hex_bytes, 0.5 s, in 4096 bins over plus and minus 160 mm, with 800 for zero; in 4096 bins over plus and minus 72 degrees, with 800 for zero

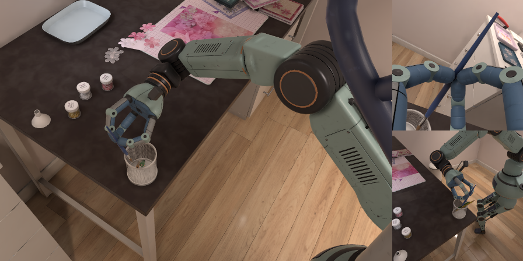R -130 619 408, -52 24 -82, -85 -1 53, 3, tips 0 -13 132, 7 4 133, -7 5 133. Camera 1685, 6 81 59, 100 -8 0

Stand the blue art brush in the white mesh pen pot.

58F80080B800800800FFF800800800800800800800800800
